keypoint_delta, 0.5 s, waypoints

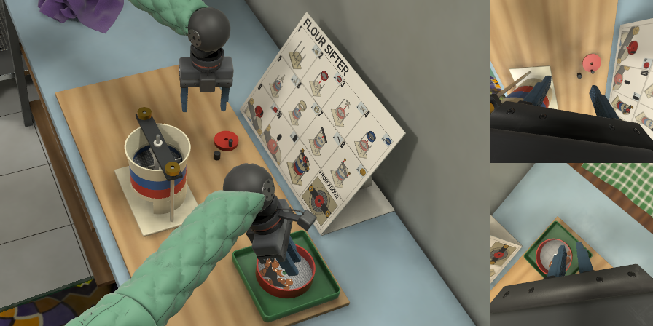R 180 1211 872, 46 88 -9, -19 0 -98, 20. L 1 1211 1288, -1 100 0, 99 1 12, 74. Base. Camera 1369, 6 73 68, 100 -7 0

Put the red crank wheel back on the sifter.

R500500500 L556599530494498530510500474 B500500500
